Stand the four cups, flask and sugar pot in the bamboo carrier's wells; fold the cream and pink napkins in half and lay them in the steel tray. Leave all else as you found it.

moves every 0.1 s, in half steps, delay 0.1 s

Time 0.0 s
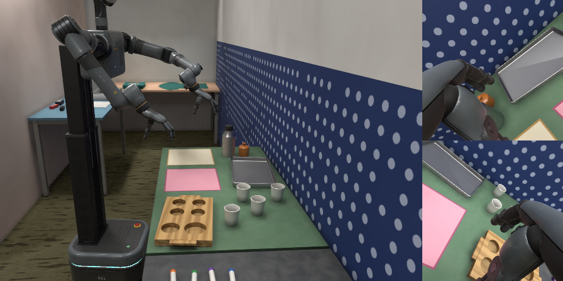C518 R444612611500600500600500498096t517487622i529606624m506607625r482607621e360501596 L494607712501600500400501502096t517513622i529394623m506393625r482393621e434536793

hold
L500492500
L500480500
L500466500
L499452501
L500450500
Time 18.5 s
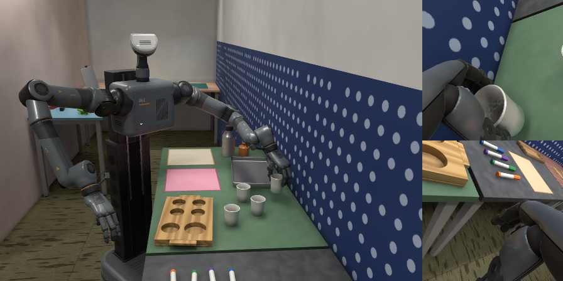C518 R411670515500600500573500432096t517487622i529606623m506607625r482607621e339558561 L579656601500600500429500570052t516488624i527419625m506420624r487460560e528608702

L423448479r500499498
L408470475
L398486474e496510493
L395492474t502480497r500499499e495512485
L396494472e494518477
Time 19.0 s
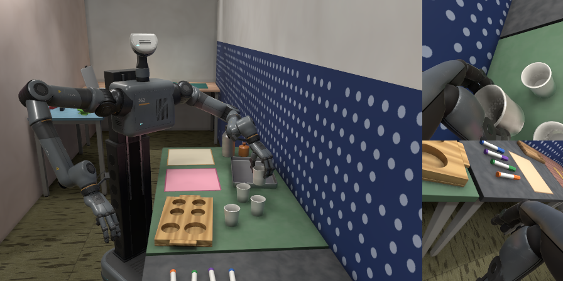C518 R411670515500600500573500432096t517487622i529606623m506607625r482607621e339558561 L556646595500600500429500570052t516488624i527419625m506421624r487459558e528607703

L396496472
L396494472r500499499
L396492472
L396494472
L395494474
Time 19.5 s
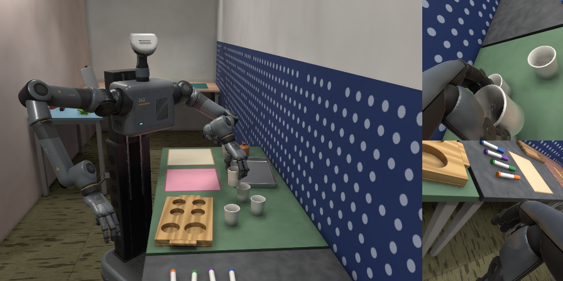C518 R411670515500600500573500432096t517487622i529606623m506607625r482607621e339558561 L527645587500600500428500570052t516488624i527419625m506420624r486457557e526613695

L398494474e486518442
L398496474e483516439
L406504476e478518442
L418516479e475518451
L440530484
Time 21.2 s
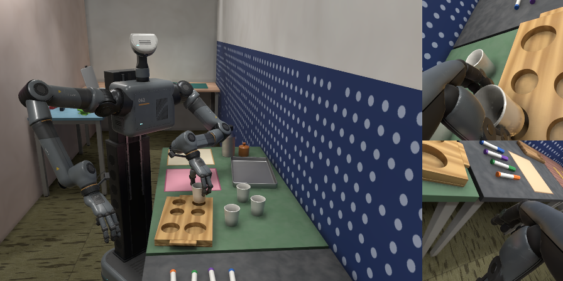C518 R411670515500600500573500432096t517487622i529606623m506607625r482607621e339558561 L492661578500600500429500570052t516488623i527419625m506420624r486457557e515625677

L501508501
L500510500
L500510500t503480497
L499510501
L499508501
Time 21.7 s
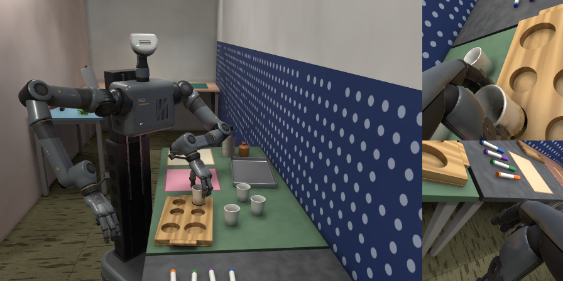C518 R411670515500600500573500432096t517487622i529606623m506607625r482607621e339558561 L492663578500600500429500570052t517488624i527419625m506420624r486457557e515626677

L500508500
L500510500
L500510500
L500498500
hold
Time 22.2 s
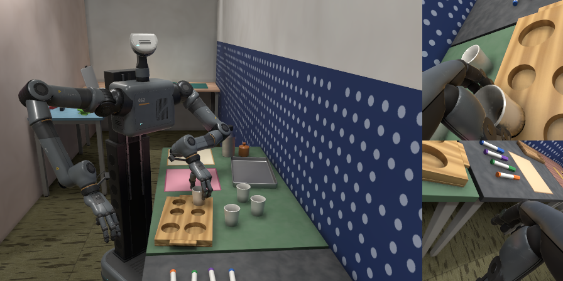C518 R411670515500600500573500432096t517487622i529606623m506607625r482607621e339558561 L492665579500600500429500570052t517489623i527419624m506421624r486457557e514626678

hold
hold
hold
hold
L500486500
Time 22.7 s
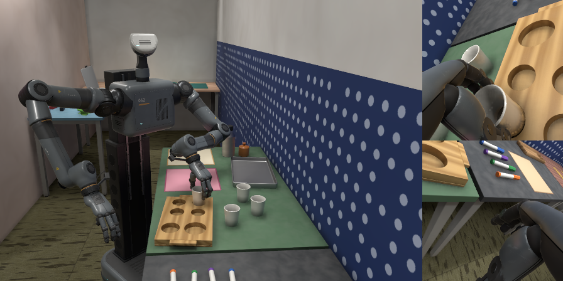C518 R411670515500600500573500432096t517487622i529606623m506607625r482607621e339558561 L492665579500600500429500570052t517488623i527419624m506421624r486457557e514626678

L500476500
L500482500500500497500
L499494501500500494500
hold
hold
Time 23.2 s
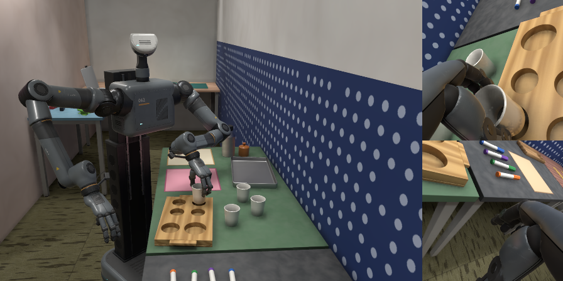C518 R411670515500600500573500432096t517487622i529606623m506607625r482607621e339558561 L492662579502600500429501570052t517488623i527419625m506421624r486457557e514626677

Lt501480498m500509498
hold
L500500500
L500504500
L500508500
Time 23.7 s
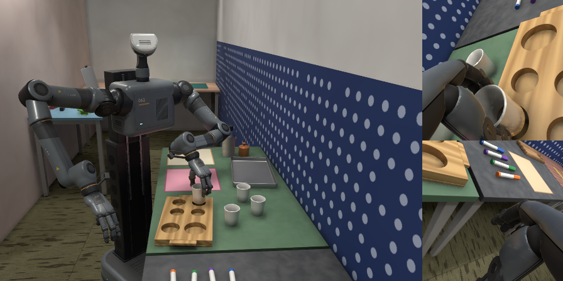C518 R411670515500600500573500432096t517487622i529606623m506607625r482607621e339558561 L492662579503600500429502570052t517489624i527419625m506421624r486457557e514626677

L501510501
L501510501
L500510500
L499510501
L499510501
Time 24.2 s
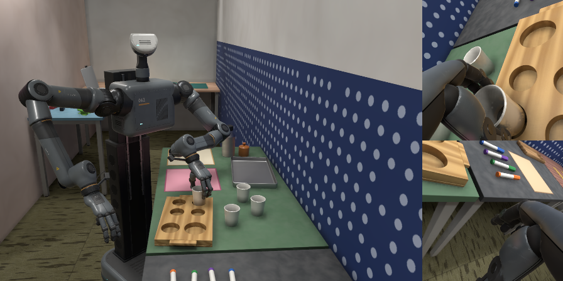C518 R411670515500600500573500432096t517487622i529606623m506607625r482607621e339558561 L492665579503600500429502570052t517489624i527419624m506421624r486457557e514626677

L500512500
L500512500
L500510500
L500510500
L500508500
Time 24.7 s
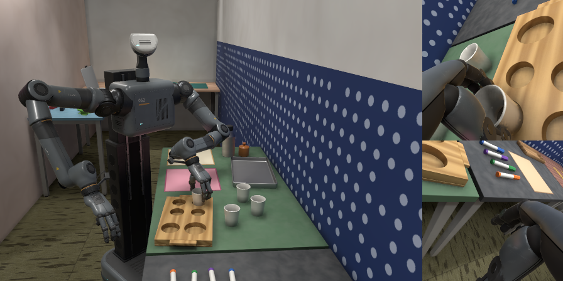C518 R411670515500600500573500432096t517487622i529606623m506607625r482607621e339558561 L492668579502600500429502570052t517489624i527419624m506421624r486457557e513627678

L500506500
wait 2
Lt500490499i500504500m500505499
L500500500t501500500i500501500m500501500
Lt500501500i500499500m500499500
Lt500501500i500498500m500498500
Lt500501500i500498500m500498500
Lt500502500i500497500m500497500
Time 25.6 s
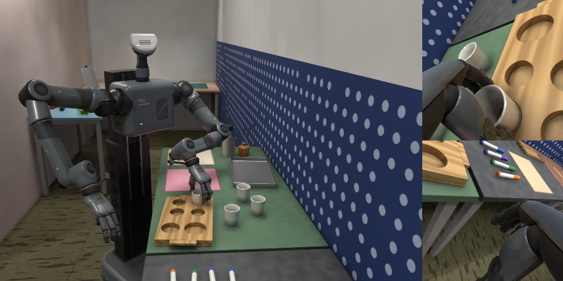C518 R411670515500600500573500432096t517487622i529606623m506607625r482607621e339558561 L492669579502600500429502570056t517491624i527417625m506419625r486457557e513627678

Lt500508500i501492500m500491500r500501504
Lm500490500r500501505
Lt500505500m500493500r500501505
L500498500r500501505
L500484500r500501505
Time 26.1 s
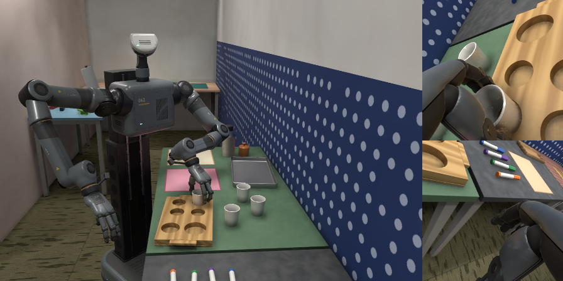C518 R411670515500600500573500432096t517487622i529606623m506607625r482607621e339558561 L492669579503600500429502570073t517498624i528409625m506409625r487458561e513627678

L501466499500502500500
L511452491500506500500e517480491
L522444483500510500500t500502500i500497500m500498500r500500501e524472487
L542458465500518500500t500503500i500496500m500496500e527468487
L564476448501526501500e528464488
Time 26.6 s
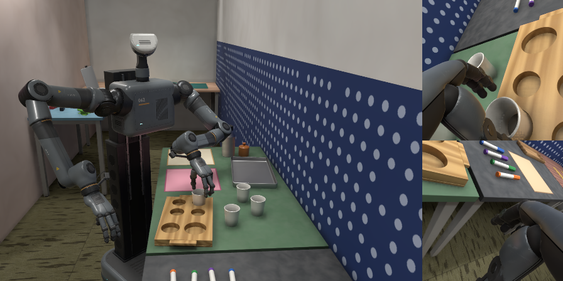C518 R411670515500600500573500432096t517487622i529606623m506607625r482607621e339558561 L494659577502600500432502573075t516499624i528408625m506408625r487459566e516624676

L578488436500532503500e525460485
L582496432499536501500e524460481
L584498431499536501500e519460474
L579498432499536501500e514462466
L568500441499530501500e505468463
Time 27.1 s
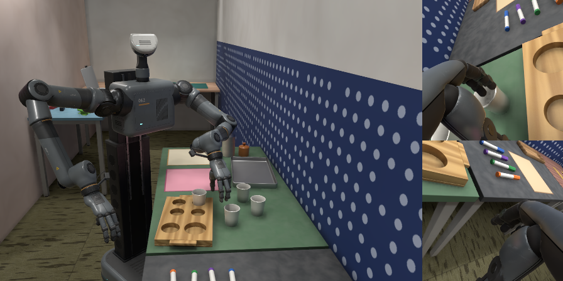C518 R411670515500600500573500432096t517487622i529606623m506607625r482607621e339558561 L514656560501600501456500590080t516502624i528405625m506405625r487459567e523613671

L553508454499522501500e499478469
L532520473497514500500e497492480
L515530490
L504522499499502499500
L501508501
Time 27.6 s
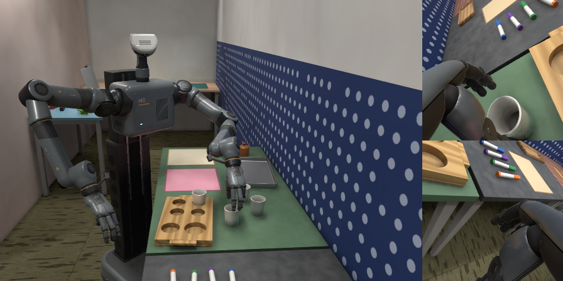C518 R411670515500600500573500432096t517487622i529606623m506607625r482607621e339558561 L526659549500600500473500596080t516502624i528405625m506405625r487459567e523608663

L500502500500500500500
L500500500
hold
hold
hold
L500512500
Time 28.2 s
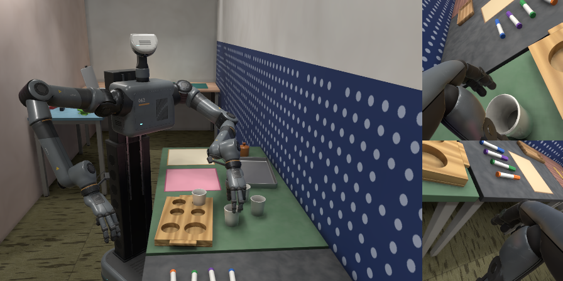C518 R411670515500600500573500432096t517487622i529606623m506607625r482607621e339558561 L526660549500600500474500596080t516502624i528405625m506405625r487459567e522609663

L500524500
L499536499
L500542497t500497500i500503500m500503500
L500540497t500495500i500505500m500505500
L499530499i499505500m500505500
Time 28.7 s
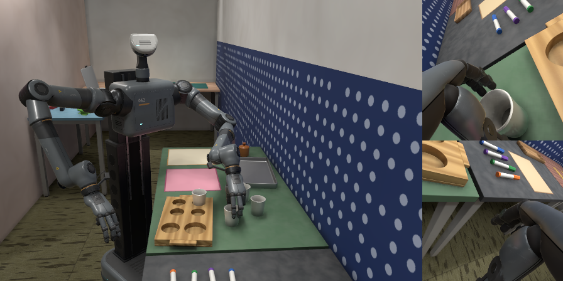C518 R411670515500600500573500432096t517487622i529606623m506607625r482607621e339558561 L526667549500600500474500596079t516501624i528406625m506405625r487459567e520611663

L499516499t500496500i499505500m500505500
Lt500496500i499505500m500505500
Lt500496500i500505500m500505500
Lt500496500i500505500m500505500
Lt500496500i500505500m500505500
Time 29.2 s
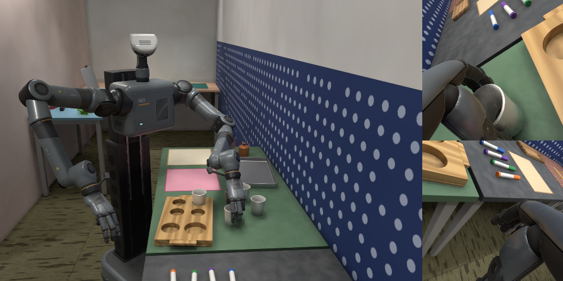C518 R411670515500600500573500432096t517487622i529606623m506607625r482607621e339558561 L526672549500600500474500596064t517494624i527414625m506413625r487459567e519613662

Lt500496500i500505500m500505500
Lt500496500i500505500m500505500
Lt500501500i500501500m500505500
Lm500505500
Lt501495500i500502500m500501500
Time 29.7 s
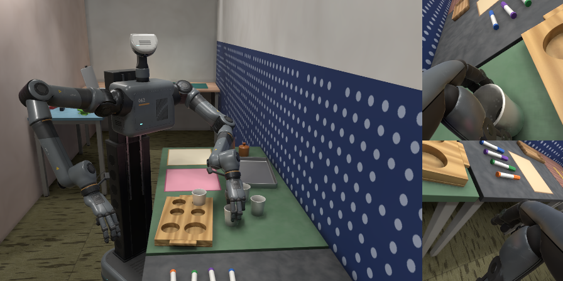C518 R411670515500600500573500432096t517487622i529606623m506607625r482607621e339558561 L526672549500600500474500596055t516491624i527419625m506420625r487459567e519613662

Lt501486499i500506500m500503499r500500498
Lt501479498i499509499m500506498r500500497
Lt501480498m500508498
Lt501480498i499511499m500510498r500500497
Lr500500497
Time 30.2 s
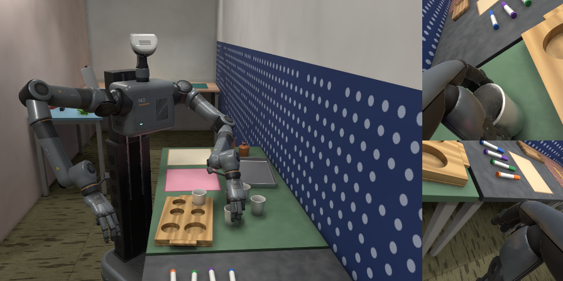C518 R411670515500600500573500432096t517487622i529606623m506607625r482607621e339558561 L526672549500600500474500596052t516489623i527420625m506421625r487459564e519613662

Lr500500497
Lr500500497
L500496500
L500484500r500499497
L500466500
